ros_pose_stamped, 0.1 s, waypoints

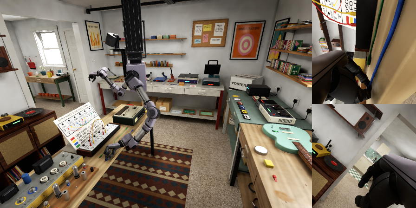R 562 -394 1258, 44 -21 -87, 83 -27 49, 7, tips 15 31 124, 22 62 125, 5 44 74, -11 40 66, -27 38 60. L 278 515 834, 41 68 -61, -91 27 -31, 0, tips 12 -36 125, 21 -55 127, 5 -44 74, -11 -40 66, -27 -38 60. Base. Camera -25 1498 1678, -10 -92 -38, -99 12 -3
right_pose: {position: {x: 0.5620, y: -0.3940, z: 1.2580}, orientation: {x: 0.786, y: 0.564, z: 0.124, w: 0.221}}
right_gripper: {position: 0.0067}
right_thumb: {thumb_x: 0.0152, thumb_y: 0.0312, thumb_z: 0.1242}
right_index: {index_x: 0.0218, index_y: 0.0621, index_z: 0.1255}
right_middle: {middle_x: 0.0050, middle_y: 0.0436, middle_z: 0.0743}
right_ring: {ring_x: -0.0113, ring_y: 0.0397, ring_z: 0.0661}
right_little: {little_x: -0.0271, little_y: 0.0379, little_z: 0.0597}
left_pose: {position: {x: 0.2781, y: 0.5153, z: 0.8338}, orientation: {x: -0.587, y: 0.678, z: 0.136, w: 0.421}}
left_gripper: {position: 0.0000}
left_thumb: {thumb_x: 0.0120, thumb_y: -0.0362, thumb_z: 0.1249}
left_index: {index_x: 0.0211, index_y: -0.0552, index_z: 0.1267}
left_middle: {middle_x: 0.0050, middle_y: -0.0438, middle_z: 0.0740}
left_ring: {ring_x: -0.0113, ring_y: -0.0404, ring_z: 0.0660}
left_little: {little_x: -0.0271, little_y: -0.0378, little_z: 0.0596}
base: {forward: 0.0000, left: 0.0000, turn_left: 0.000}

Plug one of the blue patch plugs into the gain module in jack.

right_pose: {position: {x: 0.5618, y: -0.3939, z: 1.2575}, orientation: {x: 0.788, y: 0.562, z: 0.126, w: 0.219}}
right_gripper: {position: 0.0073}
right_thumb: {thumb_x: 0.0151, thumb_y: 0.0310, thumb_z: 0.1242}
right_index: {index_x: 0.0218, index_y: 0.0623, index_z: 0.1253}
right_middle: {middle_x: 0.0050, middle_y: 0.0439, middle_z: 0.0740}
right_ring: {ring_x: -0.0115, ring_y: 0.0396, ring_z: 0.0662}
right_little: {little_x: -0.0274, little_y: 0.0378, little_z: 0.0598}
left_pose: {position: {x: 0.2784, y: 0.5149, z: 0.8328}, orientation: {x: -0.587, y: 0.678, z: 0.136, w: 0.421}}
left_thumb: {thumb_x: 0.0150, thumb_y: -0.0446, thumb_z: 0.1220}
left_index: {index_x: 0.0201, index_y: -0.0465, index_z: 0.1229}
left_middle: {middle_x: 0.0050, middle_y: -0.0438, middle_z: 0.0710}
left_ring: {ring_x: -0.0113, ring_y: -0.0404, ring_z: 0.0630}
left_little: {little_x: -0.0271, little_y: -0.0378, little_z: 0.0566}
base: {forward: -0.0002, left: 0.0001, turn_left: 0.000}
